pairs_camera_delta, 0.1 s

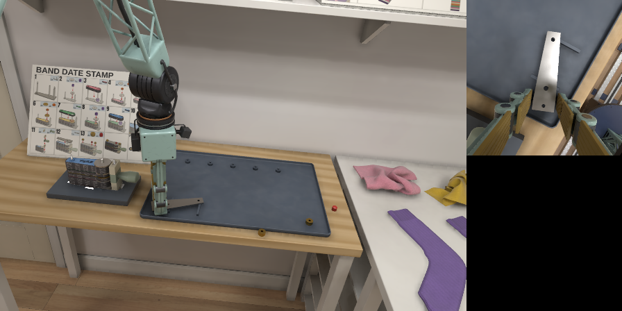R -204 123 948, -8 85 52, 27 52 -81, 49. Base. Camera 644, 8 -85 -52

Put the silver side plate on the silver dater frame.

position x=+0 y=+0 z=+0 rotation rx=+0.2 ry=+0.0 rz=+0.0 grip=-18
